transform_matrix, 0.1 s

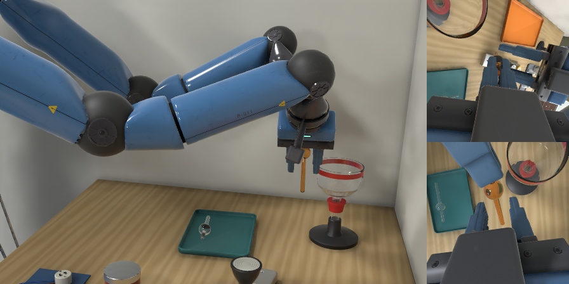R 714 42 188, 6 55 -84, 100 -9 1, 35. L 716 92 223, 22 -66 -72, -4 -74 67, 7. Camera 609 -895 512, -6 95 -29, 100 7 2
right matrix: 0.069 0.996 0.063 0.714 0.833 -0.092 0.546 0.042 0.549 0.015 -0.836 0.188; gripper: 0.035
left matrix: 0.975 -0.037 0.218 0.716 0.120 -0.740 -0.662 0.092 0.186 0.671 -0.717 0.223; gripper: 0.007

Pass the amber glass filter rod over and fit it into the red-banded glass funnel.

right matrix: 0.069 0.996 0.062 0.712 0.833 -0.092 0.546 0.027 0.549 0.014 -0.836 0.209
left matrix: 0.975 -0.047 0.217 0.720 0.103 -0.769 -0.630 0.093 0.196 0.637 -0.745 0.231; gripper: 0.000
